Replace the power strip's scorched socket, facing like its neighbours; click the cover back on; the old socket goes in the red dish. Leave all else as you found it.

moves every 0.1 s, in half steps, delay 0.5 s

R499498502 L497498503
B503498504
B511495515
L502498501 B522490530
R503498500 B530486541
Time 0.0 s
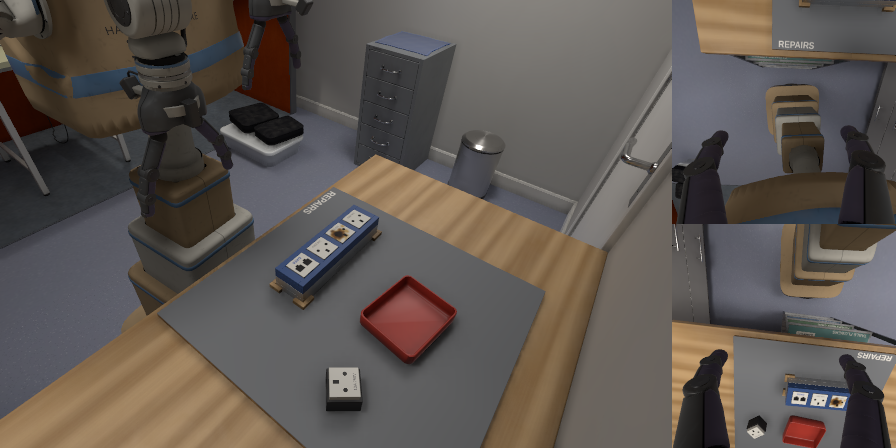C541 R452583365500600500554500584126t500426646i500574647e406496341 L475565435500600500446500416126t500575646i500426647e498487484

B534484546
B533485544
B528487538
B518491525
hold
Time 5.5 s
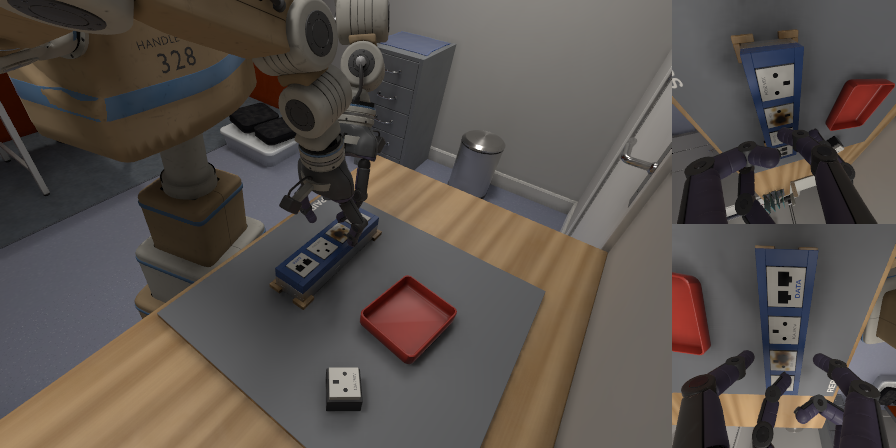C541 R506603366513598516421500562068t500457646i500542647e453509330 L510602373491587452577476441000t500500646i500488608e512529461

R498494506 L496494505
hold
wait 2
R500514503 L500514506
R500532503500498500500 L502530507
R500540503 L502530507
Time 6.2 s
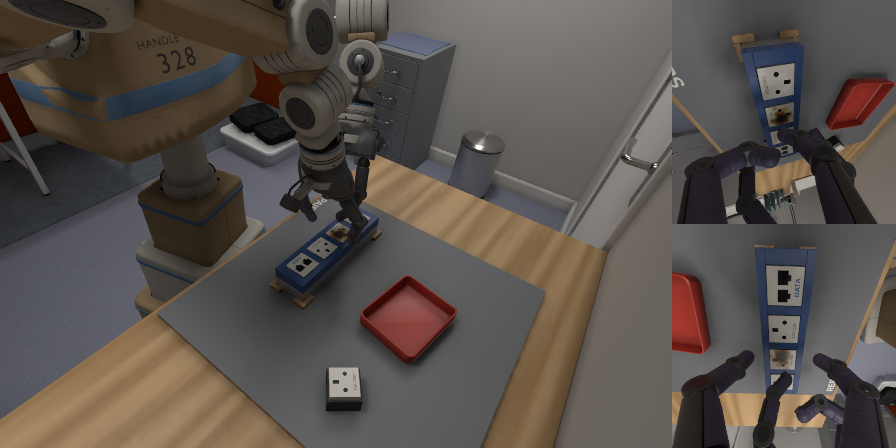C541 R505603367513598516421500562068t500457646i500542647e453509331 L509601373491587452577476440000t500500646i500488608e512528461

R500534503 L500522506
R497520503 L499518504
L499518504
L498518506502500501500
hold
hold
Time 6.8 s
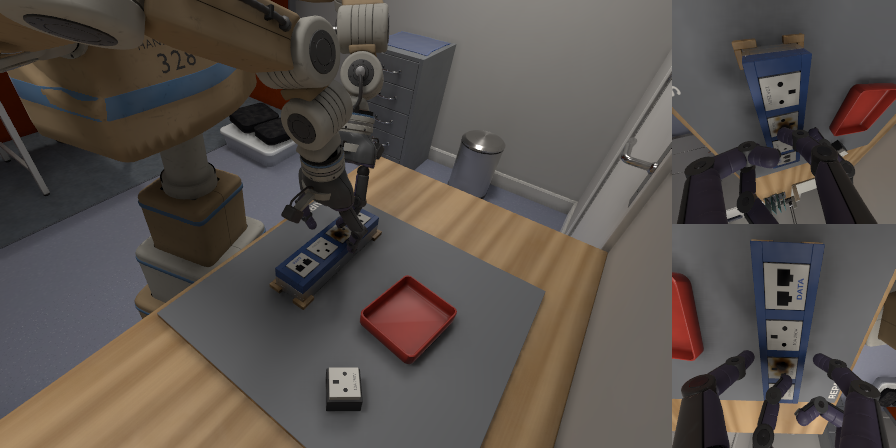C541 R506608367512598517421500561068t500457646i500542647e455513331 L510606374490587452576476440000t500500646i500488608e512531461

hold
Rt500505500i500495500
Lt500501502
Rt500505500i500495500 Lt500501503
Rt500505500i500495500
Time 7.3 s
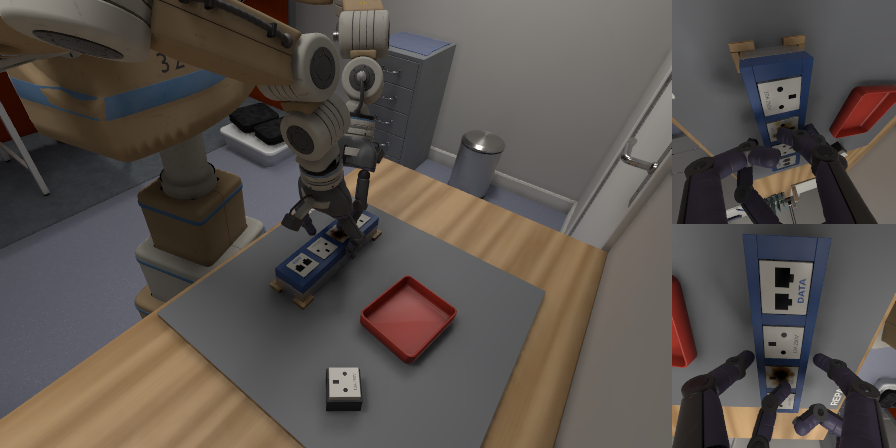C541 R506611367513598516421500561068t500457646i500542647e455515331 L510607374490587451577475441000t500499644i500488608e512533461

Rt500501500i500495500
Ri500495500 Lt500502503
Ri500499500 Lt500503504
Rt500518496i500477494
Rt500534489i500456482 Lt500504504
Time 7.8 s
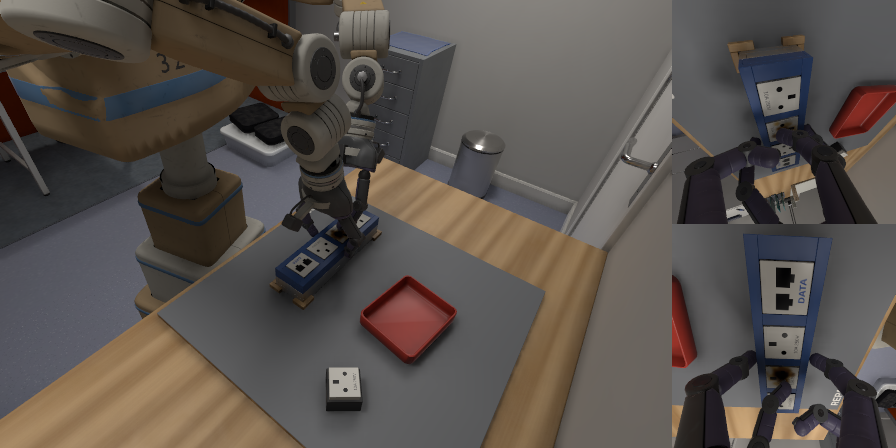C541 R506611367513598516421500561059t500462646i500537647e455515331 L510607373490587451577475441000t500499644i500488608e512533461

Rt500545480i500444467
Rt500543481 Lt500505503
R499492502t500544480i500443466 L495524506
R499488502 L495528506t500506503
R497484503t500543481 Lt500506504
R497480503 Lt500507504
R497484500
R499486502
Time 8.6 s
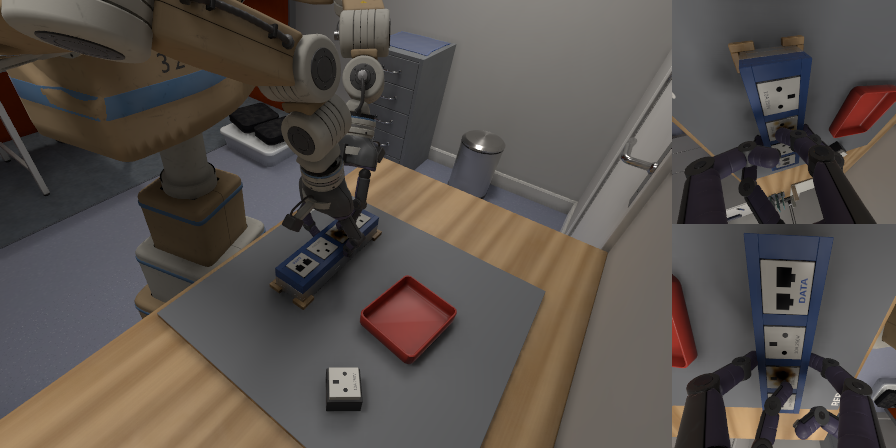C541 R506611367513598516421500561051t500465645i500533646e456515331 L510607374490587451577475441000t500498646i500488608e512532461

Lt500506505
R500494500
hold
Lt500507505
hold
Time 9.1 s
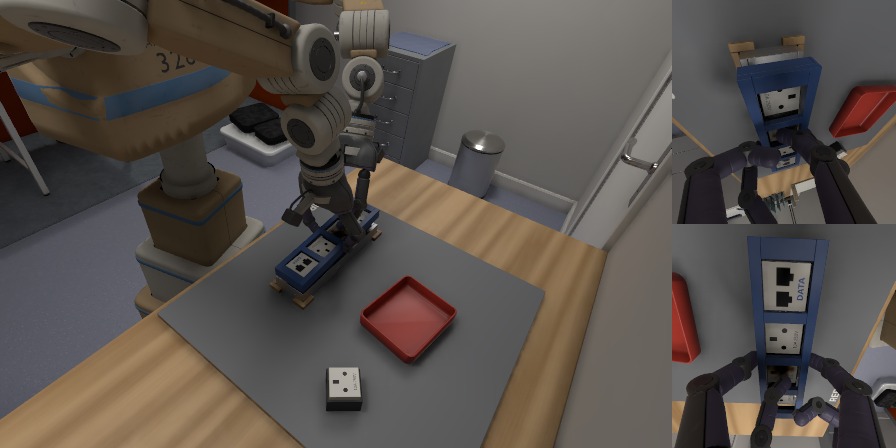C541 R506609367513598516421500561050t500466645i500533646e455513331 L510607374490586451577475441000t500499645i500488608e512533461

Lt500508505
hold
R500498500
Lt500509505
hold
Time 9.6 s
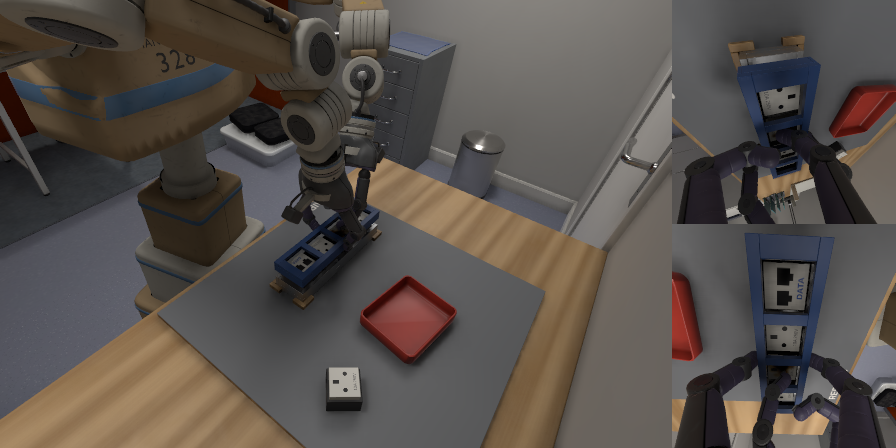C541 R506608367513598516421500561050t500466645i500533646e455513331 L510607374490586451577475441000t500499645i500488608e512533461

hold
L496508505
L496488505
L499464502
R497494503 L497442500t500501501
R496482505500500500500 L496440505t500495497
R493472505500500503500 L495454506t500493496
R477468509e490476499 L499472504
R454470514e479472490
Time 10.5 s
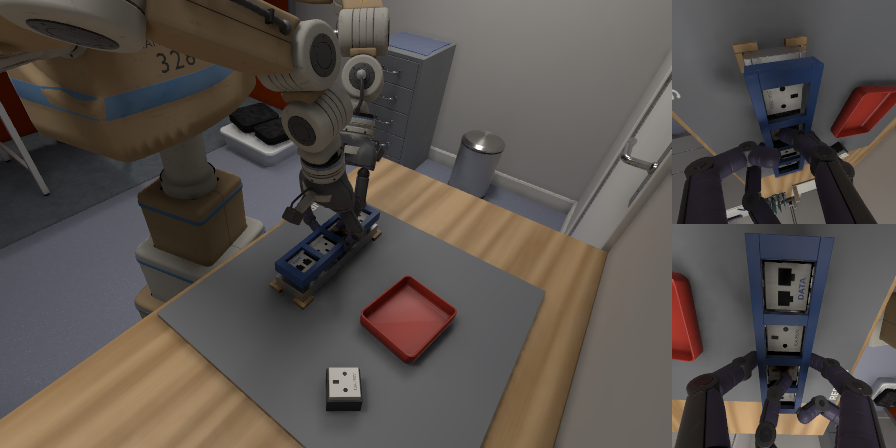C541 R506608366512598517421500561050t500466645i500533646e455513331 L510606374490587452577476440000t500504649i500488608e512532461

R425482520 L497496503
R406496525
R406516525 L497498503
R421536522
R455556517
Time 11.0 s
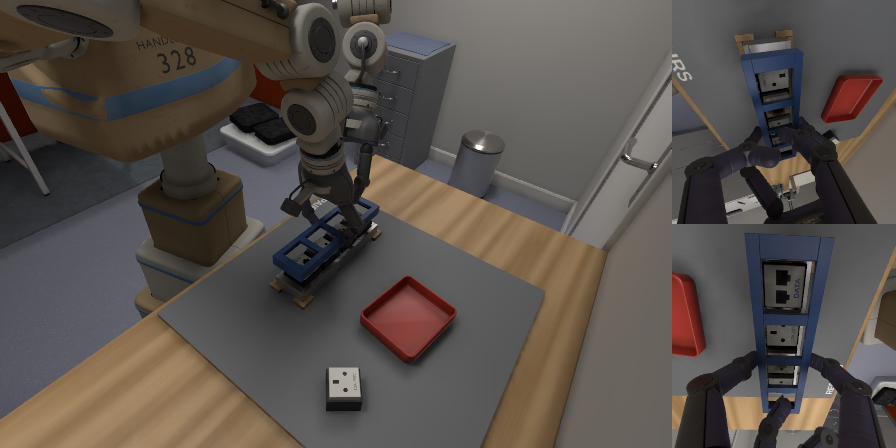C541 R504604367511598517421499561050t500466645i500533646e453510330 L510595374490587452577476440000t500501647i500488608e512525462

R482562509e521542502
R496554505
R499536502
R497518500
hold
